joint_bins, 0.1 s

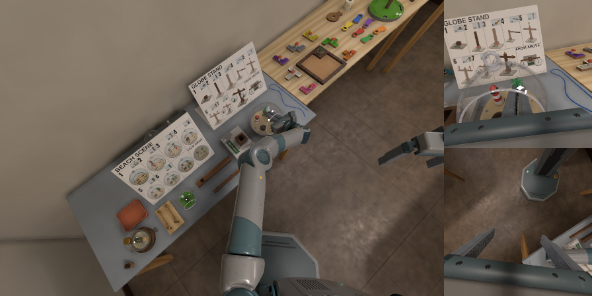R joints 120 48 -89 112 -63 104 -113, 498 -251 1227, 0 0 -100, 0 100 0, 128. L joints 82 0 -123 55 37 -80 -60, 874 142 880, 70 57 -43, 63 -77 0, 5. Torso joints 726. Base. Camera 259 242 1898, 36 11 -93, 8 -99 -9

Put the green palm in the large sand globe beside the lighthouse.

128 128 128 128 128 128 128 255 128 128 128 128 128 128 128 0 128 128 128 128
